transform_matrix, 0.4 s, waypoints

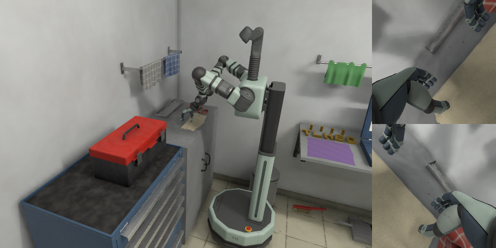R 469 -164 949, -1 0 -100, 100 -3 -1, 50, tips 13 8 104, 18 71 105, 3 71 105, -10 71 102. L 476 9 951, 0 0 -100, -100 4 0, 51, tips 13 -8 104, 17 -71 105, 3 -71 105, -11 -71 102. Base. Camera -88 1589 1734, 31 -85 -44, -94 -35 2
right matrix: 0.034 0.999 -0.006 0.469 0.999 -0.034 0.001 -0.164 0.001 -0.006 -1.000 0.949; gripper: 0.050; thumb: 0.013 0.008 0.104; index: 0.018 0.071 0.105; middle: 0.003 0.071 0.105; ring: -0.010 0.071 0.102
left matrix: -0.041 -0.999 -0.002 0.476 -0.999 0.041 0.001 0.009 -0.001 0.002 -1.000 0.951; gripper: 0.051; thumb: 0.013 -0.008 0.104; index: 0.017 -0.071 0.105; middle: 0.003 -0.071 0.105; ring: -0.011 -0.071 0.102
base: 0.000 0.000 0.000

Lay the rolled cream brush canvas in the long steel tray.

right matrix: 0.034 0.999 -0.008 0.469 0.999 -0.034 -0.001 -0.158 -0.001 -0.008 -1.000 0.949; gripper: 0.058; thumb: 0.013 0.003 0.104; index: 0.018 0.076 0.105; middle: 0.003 0.076 0.105; ring: -0.010 0.076 0.102
left matrix: -0.042 -0.999 -0.004 0.476 -0.999 0.042 0.001 0.016 -0.001 0.004 -1.000 0.954; index: 0.017 -0.072 0.105
